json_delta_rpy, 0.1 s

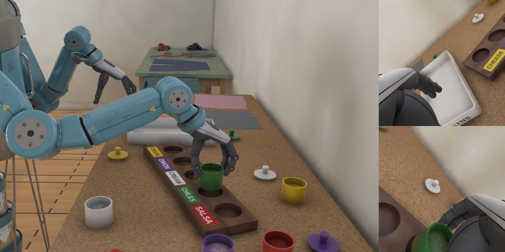R 612 -309 80, 0 0 -100, 99 16 0, 51, tips 15 13 124, 21 79 125, 4 80 125. L 395 110 148, 0 0 -100, -100 0 0, 96, tips 15 12 123, 21 -106 124, 4 -106 125. Base. Camera 389 -1071 458, 20 93 -32, 98 -20 3

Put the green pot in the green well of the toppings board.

{"right": {"position": {"x": 0.6, "y": -0.2, "z": -2.7}, "grip": 0.38}}
